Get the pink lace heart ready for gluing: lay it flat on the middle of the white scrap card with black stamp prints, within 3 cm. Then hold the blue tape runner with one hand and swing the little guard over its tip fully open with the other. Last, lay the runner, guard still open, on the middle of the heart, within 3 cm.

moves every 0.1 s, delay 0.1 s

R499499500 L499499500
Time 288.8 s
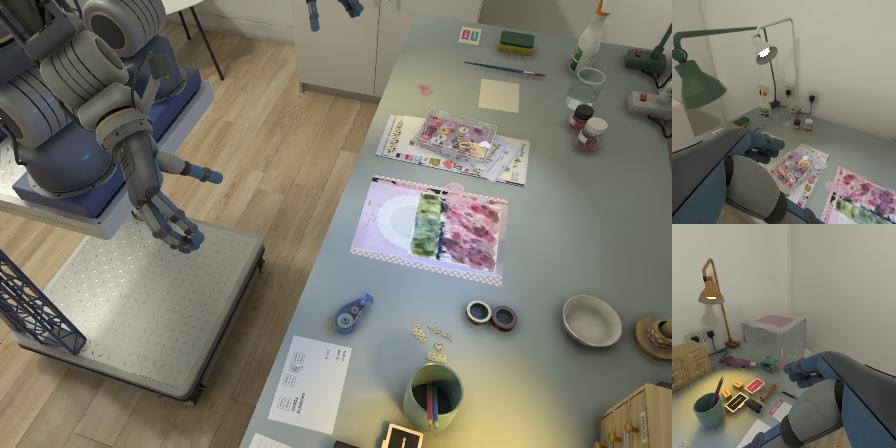C552 R458612350576564491489499401081t513490603i518589604m503590605r489590602e374531416 L501612461545566440422498438081t513510603i518411604m503411605r489410602e396531483

Lt504498501i501497499m500499500
L499499501t524483502i503487494m500491499r499497499
Lt544454493i507477486m501476493r497486494
Lt543430475i509473479m501467484r495478489
Lt525436470m501470481r493473481
R499499501 Lt504457476m501482485r494481484
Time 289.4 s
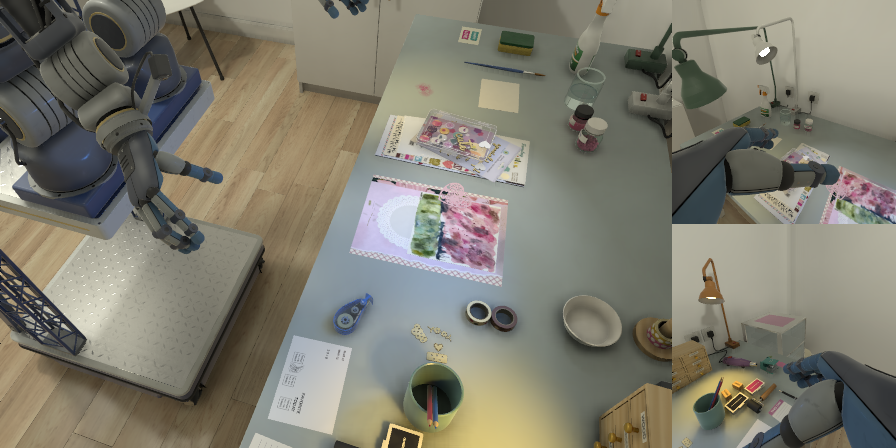C552 R458612349576564491489499401081t513490603i518589604m503590605r489590602e374531416 L501612461545566440422498438062t562459592i525387590m504382595r486393595e396531483

Lt495479487i502493492m501490490r496487487
Lt494490495i502494493
Lt496495497
hold
Ri501500500r500491501
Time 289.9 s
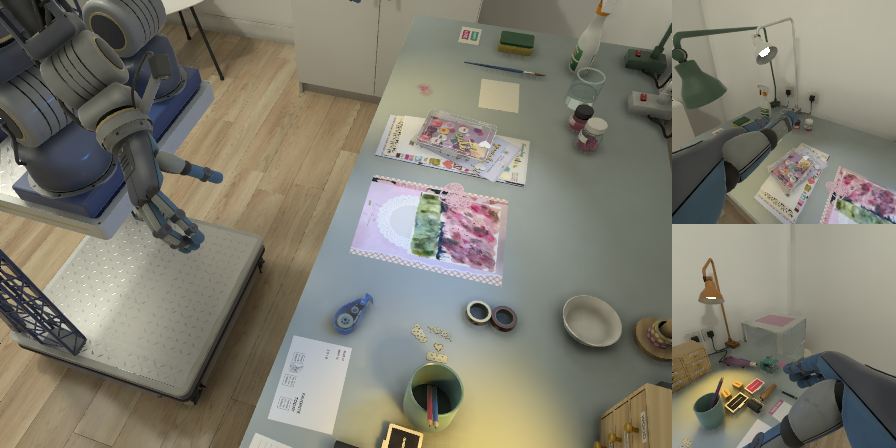C552 R458612350576564491489499401081t513490603i518589604m503590605r489590602e374531416 L501612461545566440422498438041t558427573i529378580m505368582r481376578e396531483

Rm501500500r500464495
Ri502500500m502500500r502446473
Rr502456456
Rr502479460
hold
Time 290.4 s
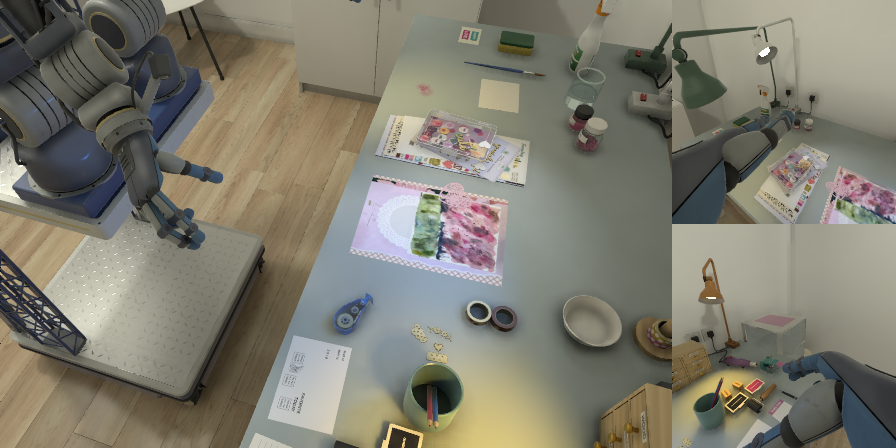C552 R458612350576564491489499401081t513490603i520589604m505590605r491534570e374531416 L501612461545566440422498438041t557426572i529378579m505368582r481376578e396531483

hold
R500500501t500501500i500499500m500499500r500500497 L499500500
R507505503500498500500t500512501i500485501m500488500 L503504498501502501500
R516510505500495500500t500512501 L507509495502503502500
R526517508499492500500t500514501i500487500m500488500 L512515491503505503500
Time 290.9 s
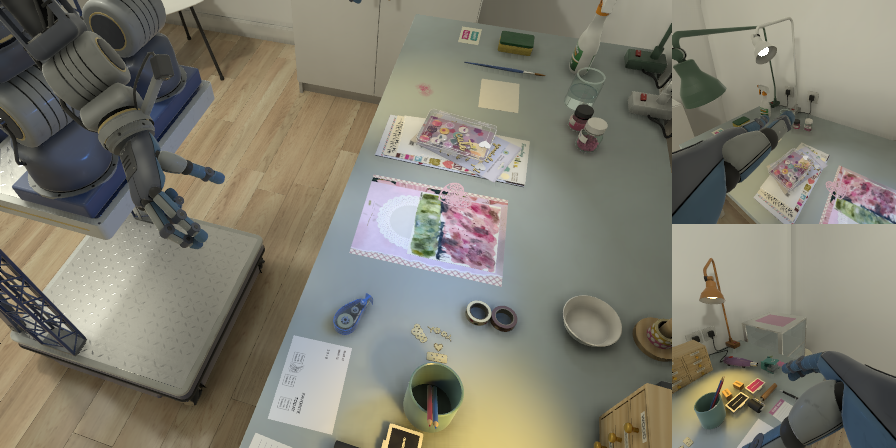C552 R460613350576565492491499400073t513496604i520580606m505583605r491533556e378531414 L502614461544567440421498439041t557426572i529378579m505368582r481376578e400531482

R535523511499490500500t500505500i500496500m500495500 L516519489504507503500
R541526513499488500500t500505500i500498500m500495500 L520524486505509504500
R543527514499488500500t500504500i500498500m500498500 L522527485506510505500
R542527514500488500500t500513500i500493500m500495500r500501498 L523528484506510505500
R542527514500487499500t500505500i500498500m500498500r500501500 L524528484506510505500
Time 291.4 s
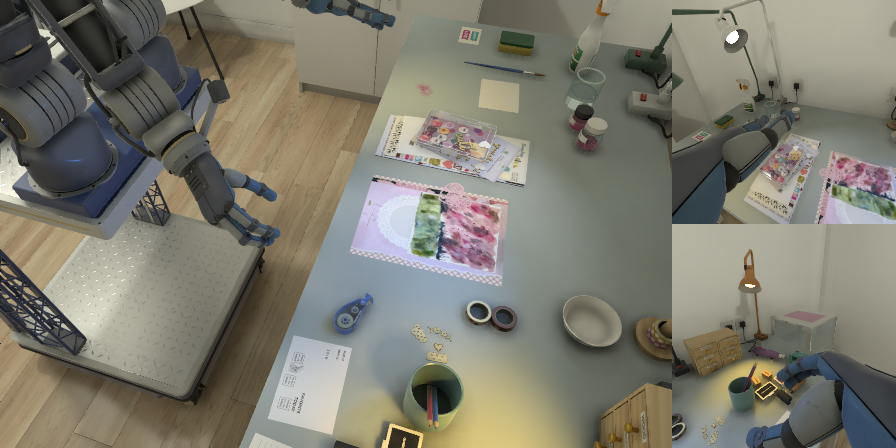C552 R481627357576565506510497401054t513507605i520572605m505574605r491533555e401535404 L512626454529575441413496451041t557426572i529378579m505368582r481376578e420534474

R543527513499487499500t500498500i500502500 L524528484506511505500
R543528514499488500500r500500501 L523528484506511506500
R543528514499488500500i500502500 L523528484506510506500
R543527514499488500500 L524528484506510505500
R543527513499488500500 L523528483506510505500
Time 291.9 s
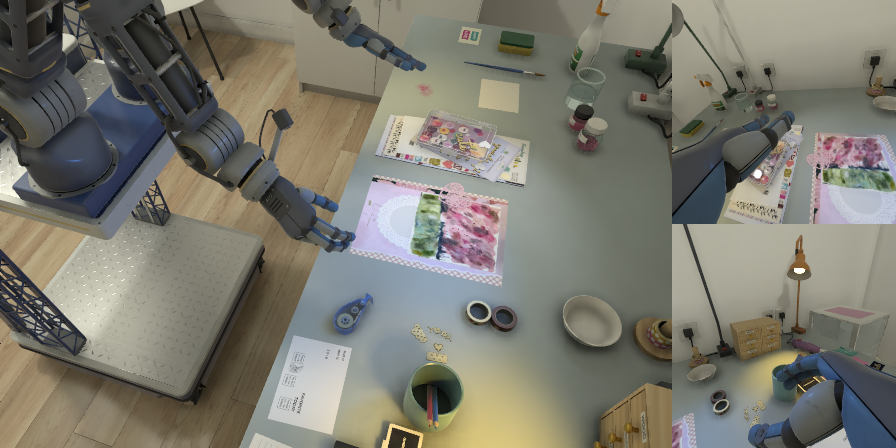C552 R504642365573565523533496406052t513507605i520572605m505572605r491534555e423547394 L524642445510584446406490468041t557426572i529378579m505368582r481376578e442543473

R543527514499488500500 L523528483506510505500
R543527513499488500500 L523529483506510505500
R543527514499487500500 L524529484506510505500
R542527513499487500500 L524528484506510505500
R542528513500488500500 L522528485506510505500
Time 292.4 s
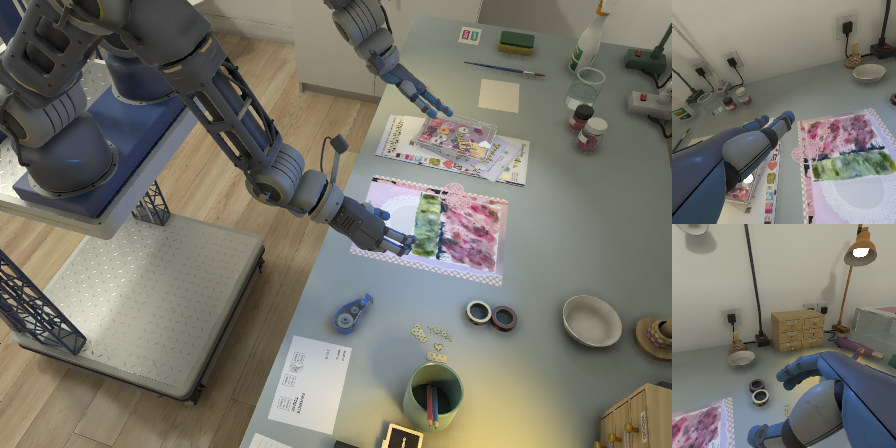C552 R525655372566566536552495415053t513507605i520572605m505572605r491534555e436560388 L536657437493589455403484483041t557426572i529378579m505368582r481376578e460556483

R541529514500488499500 L520528486505510505500e534548519
R538530515499488499500 L518528488505510504500e530548512
R533530516499489500500 L517528491505509504500e525545504
R529530516499490500500 L515527491505509504500
R525530515499490500500 L514526492505508504500
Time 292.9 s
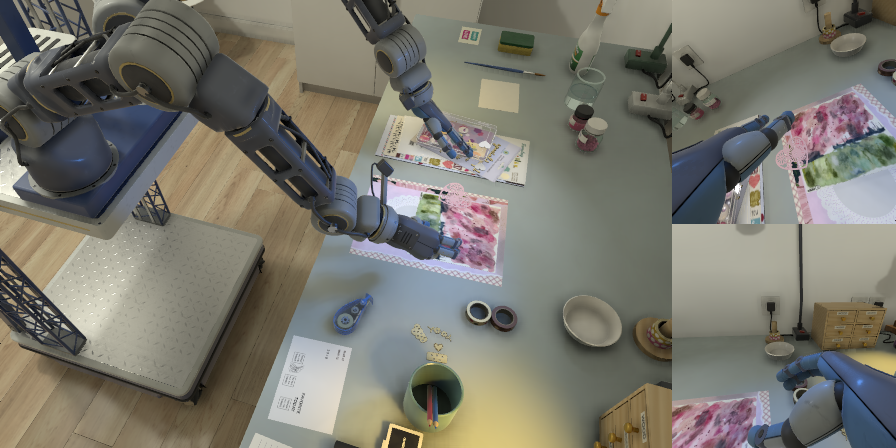C552 R548673382556566550571494429053t513507605i520572605m505572605r491534555e451586380 L547674431476592468403475500041t557426572i529378579m505368582r481376578e480585492

R522529515499490500500 L513524494504507504500
R517523513500492500500 L509519496503505503500
R511517509500495499500 L506513497502504501500
R505508504 L502505498501502500500
R501502502500499500500
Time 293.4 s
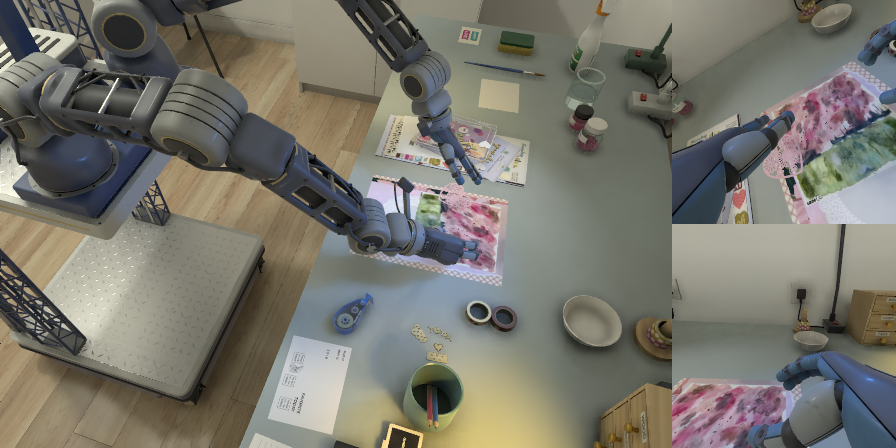C552 R557686388549567556579493440053t513507605i520572605m505572605r491534555e455601377 L552685429469592476405470508041t557426572i529378579m505368582r481376578e484598489

hold
hold
hold
hold
R498498501
R498497502
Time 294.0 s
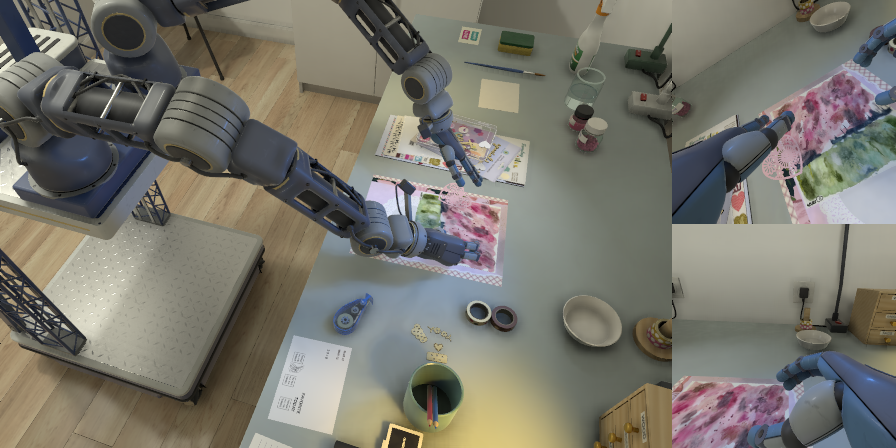C552 R557687389548567557580493440053t513507605i520572605m505572605r491534555e455602376 L553685429469592477405470508041t557426572i529378579m505368582r481376578e484598488

L498498501
hold
hold
L500499500
R500503500 L500503500
R503510501 L499511501498500500500
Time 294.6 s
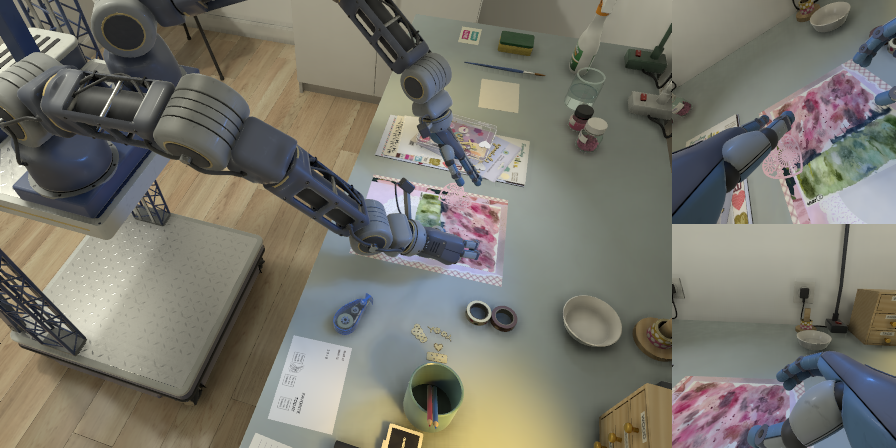C552 R557686389548567557580493440053t513507605i520572605m505572605r491534555e455602377 L552685429469592477405470508041t557426572i529378579m505368582r481376578e484598488

R504516502 L499518502497500500500
R504518502 L499520502
R502516501 L499517501498500499500
R501512501 L499513501
R500510500 L499510501
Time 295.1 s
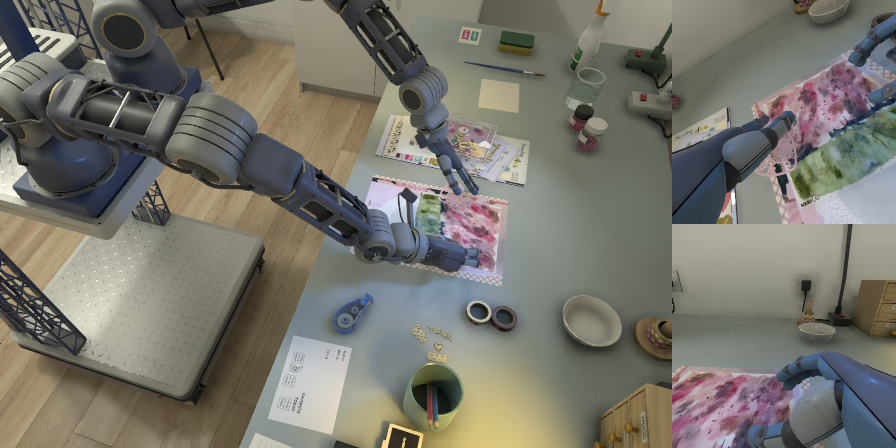C552 R559695390548567557580494440053t513507605i520572605m505572605r491534555e457611377 L552694429469591473405471510041t557426572i529378579m505368582r481376578e486604489

R500509500 L499510500
R499507500 L499507500
R499502501
L499502500m499501501
Lr499501501e501507502
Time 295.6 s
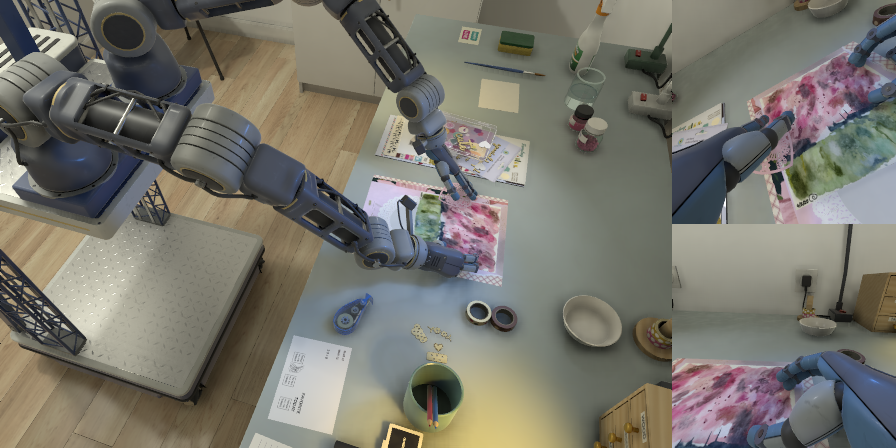C552 R559698389548567557580493440052t513507605i520572605m506571605r491534555e457614377 L552697429470592473405472509041t557426572i529378579m506368581r481375578e486605488

Re503501505
L498501501500500502500
Rt499500500 Lm498501501
Rm499501501 Lr499501502
R498502501 L496501500
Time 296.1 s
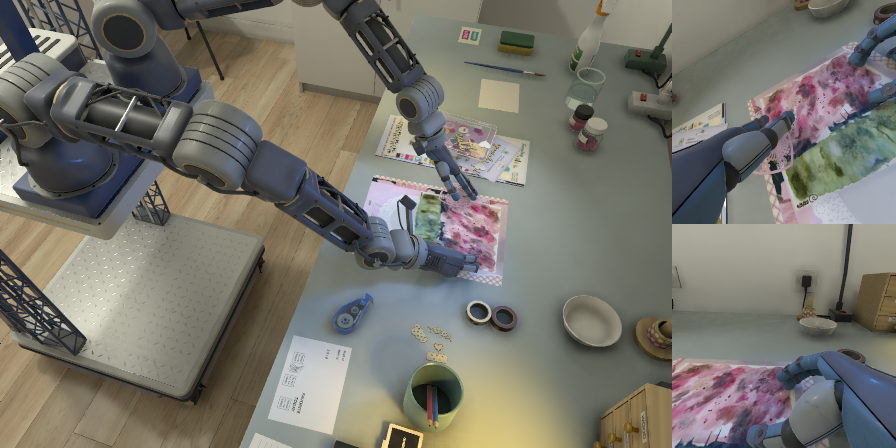C552 R559698389548567557580493440053t513507605i520572605m506572605r491534555e458613378 L553698429471592473404472509041t557426572i529378579m505368581r481375577e486606489

R498503501t498500500 L492501499501500502500r498502502
Rt498500499 L488502498502501502500m498501502
L484501498501504502500
R499503501m498502500 L479501500500508502500m499502504r499503504
L474501502500512502500
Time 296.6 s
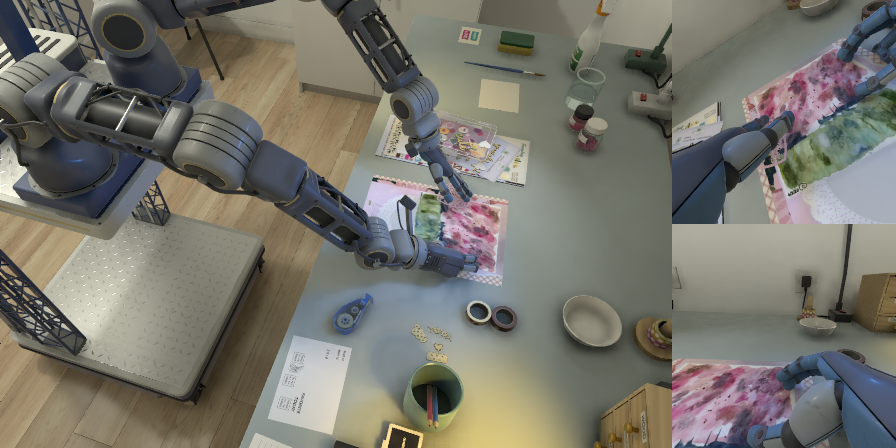C552 R559698389549567557580492440053t513506604i520572605m506571605r491534555e458613378 L547698429469592477405472514042t557426572i529378579m504366579r480374576e485602490

Rt498500500 L471501505500516502500m500504505r500504506
Rm498502501 L470501507500518502500r501504506
L470501508500518502500m501503504
L472502509500517502500r501504505e497509526
Rt498501501m498503501 L472502509500513503500r501504505
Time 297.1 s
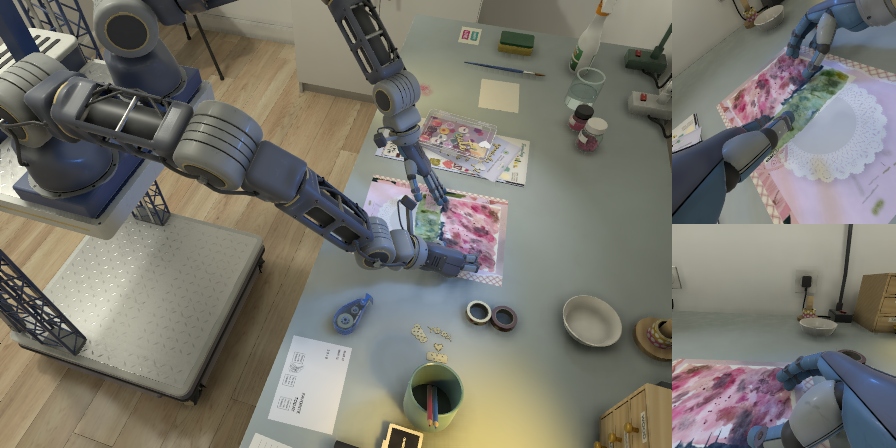C552 R559698389549566557580492440053t513506604i520572605m505571605r491534555e458613378 L534697433464593487413473541041t557426572i529378579m504368582r480376578e483601501

L470502509501507503500
L468502507501503503500
Rt497501500 L468502506m500501501
L468503506r501504504
L468503506e495484498
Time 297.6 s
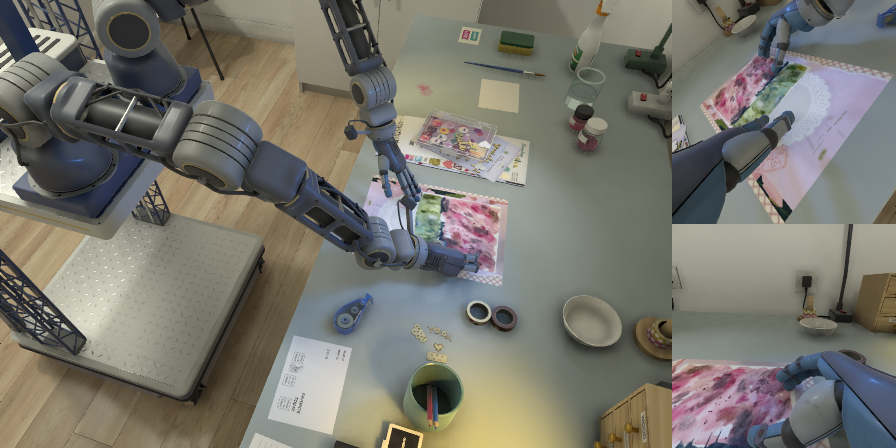C552 R559698389549566557580493440052t513507605i520572605m505571605r491534555e458613378 L519697436463592489416472547040t557426572i529378579m505369583r481376579e480592503

Rm499504502 L467502506m499500500r500503504
L467502506m499500499
L468503506m499500499
R498504501m499504501 L469504505m499501499
L470503505m499500498
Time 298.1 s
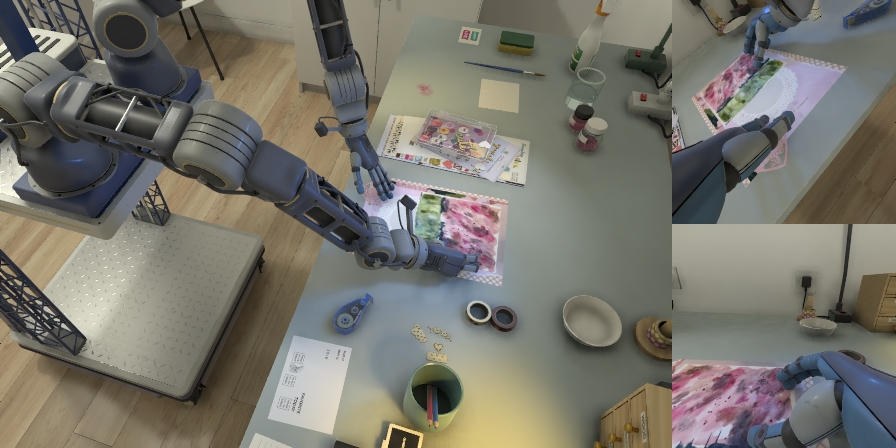C552 R559698389549566557580492440053t513507605i520572605m505573606r491534555e458613378 L505697439463592489416472547041t557426572i529378579m505368582r481375578e476577489

L472502504m498499497r499504505
L476503504m499499496r499504505
R498504501t497500499m498502500 L484503503m499498495
hold
Rm498501500 Lm500500499r499505506
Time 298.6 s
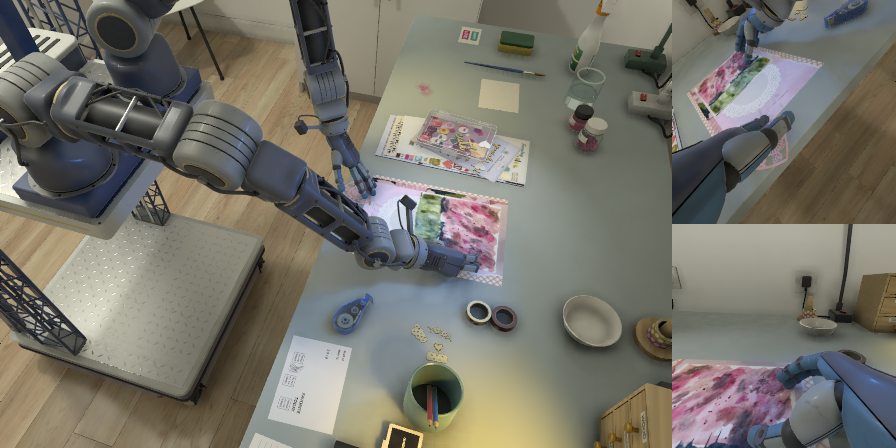C552 R559698389549566557580492440054t513507604i520572605m506573606r491534555e458613378 L497698440463592489416472547041t557426572i529378579m504367578r481374577e472571474

Lm501502504
L495501501m501503506r499506507
Rt497501500 L491502501502500502500m501502504
Rm498500500 L487502501503500501500r499506507
L485503502503500501500m500501502
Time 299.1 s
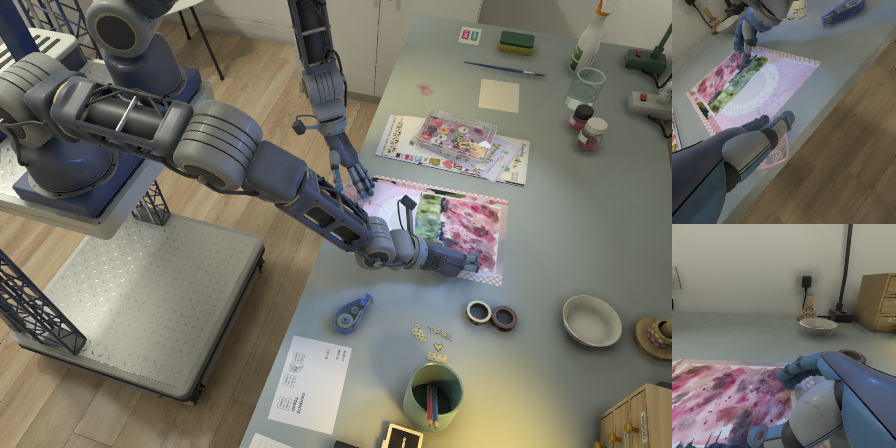C552 R559698389549566557580492440054t513506604i520572605m505573605r491534555e458613378 L495697440463593491416471547041t557426572i529378579m505368581r481376578e471570470

L487501502
L495495500502500502500
Rm498499500 L502488498m499502503
L507481497m499501501
R497503501t497501501 L509476497500500501500r500497497
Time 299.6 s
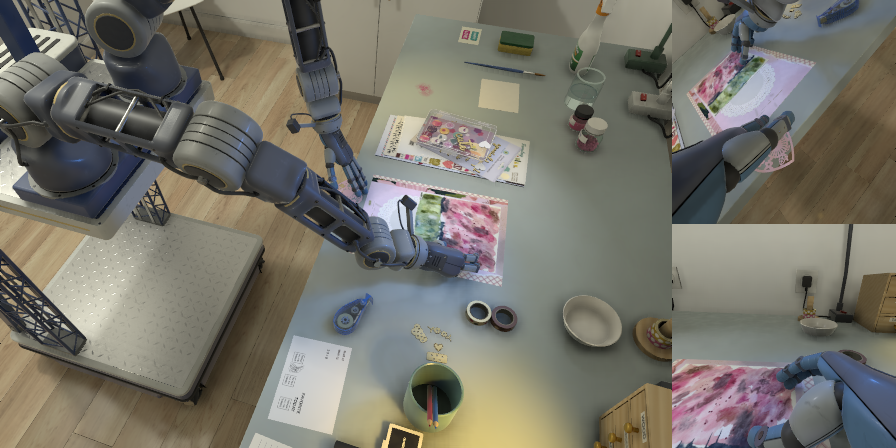C552 R560698390549566557580493440054t513506604i520572605m505573605r491534555e458613378 L495693440462592493417469546040t557426572i529378579m505369583r480381584e469566474

R497498501 L511473497m500499499r501496495e501503568
R498493500m499498501 L512472498
R499489500 L511471498
R497487500501502500500t501500500m501499500 L517469495r500498497
R492489501503504501500t502499499 L526465491
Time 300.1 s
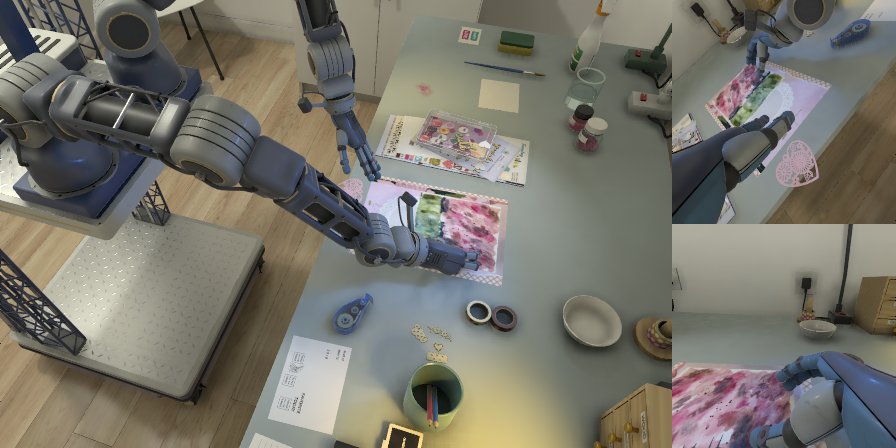C552 R559695389548567557580493440052t510507605i520572605m504572606r491534555e457611378 L501680439462592494417469546041t557426572i529378579m504368583r481379582e468568498

R487487502506508502500 L536468488
R482484502509511503500t502499500 L544477485
R478481503510513503500 L546486484e519527495
R476482503511514504500m501500500 L545490483e520529490
R476484505511515504500 L537493487e517524488
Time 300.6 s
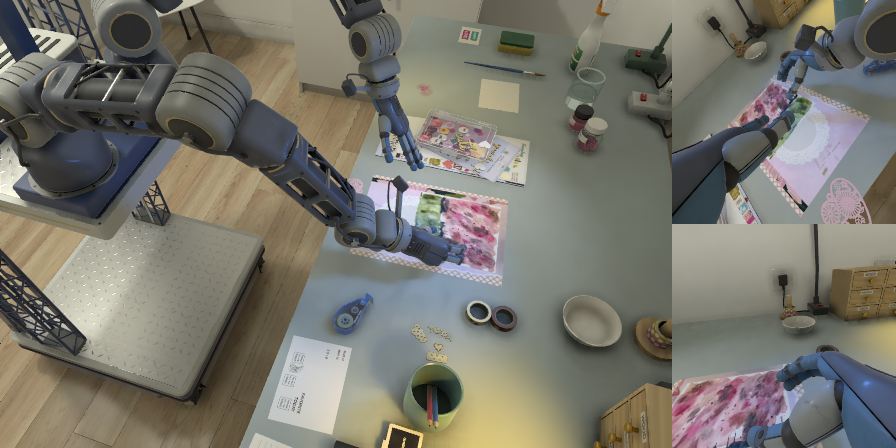C552 R551687391556561556568506427053t513506605i520572605m505572605r491534555e456597381 L522668432461592493417468546041t557426572i529378579m504368582r481378582e472576504

R475487505511515504500 L526495490e511517489
R474489507511514504500 L515497495
R473492507512514504500
R473494509511514503500 L500498499
R472497509511515503500
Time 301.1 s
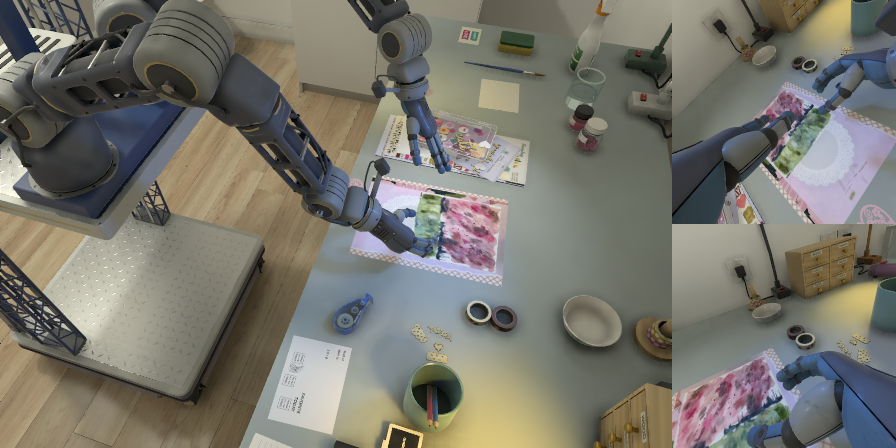C552 R538681393566554552544528415053t513506605i520572605m506572605r491534555e452583387 L533666429461592493417468546041t557426572i529378579m504368582r481378582e477584500

R471500510511515504500 L499499500
R471502511511514504500
R471502511511514504500
R470502512511514504500
R471502512511514504500
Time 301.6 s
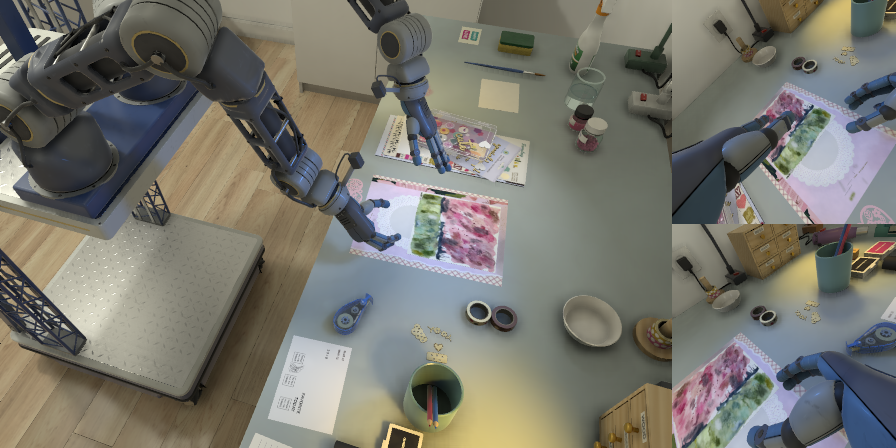C552 R523682398575550543518547414053t513506605i520572605m506572605r491534555e450575391 L533666429461592493417469546041t557426572i529378579m504368582r481378582e477584500

R471503512512515504500
R471503512512515503500
R471502512511514503500
R472502512511514504500
R473503513511514504500
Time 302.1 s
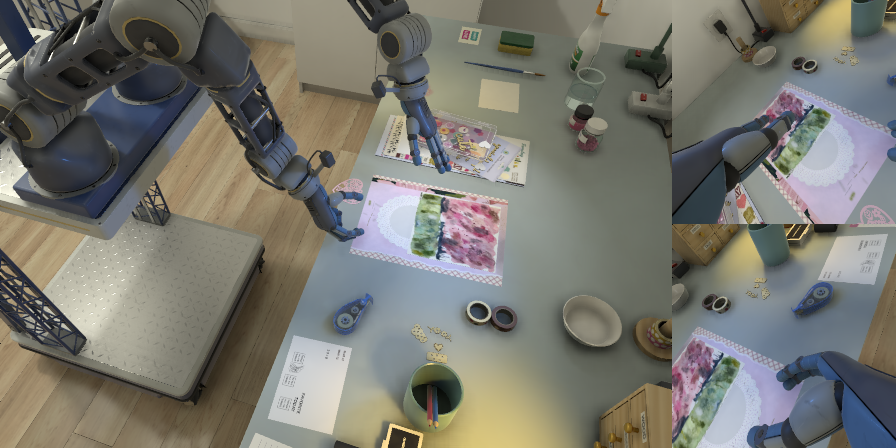C552 R506684404583547531490566426053t513506605i520572605m506572605r491534555e447570393 L533666429461592493417469546041t557426572i529378579m504368582r481378582e477584500

R475503515511514504500
R477504516511515504500
R480504518511515504500
R482505519511514504500
R484505521511514504500
